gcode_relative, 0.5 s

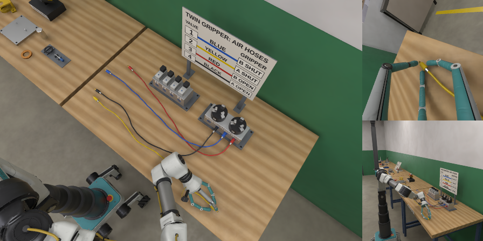R 446 -548 896, -1 -79 -61, 0 61 -79, 27, tips 0 -21 200, 18 9 199, -17 9 199. Camera 319 -464 1998, 29 25 -92, 67 -74 1

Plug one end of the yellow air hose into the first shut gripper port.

G91 G1 X-0.1 Y0.5 Z-1.1 A0.0 B0.0 C0.0 S24.7
M100 (thumb) 0.0 0.7 -0.1
M100 (index) -1.0 0.8 0.8
M100 (middle) 0.9 0.5 0.0
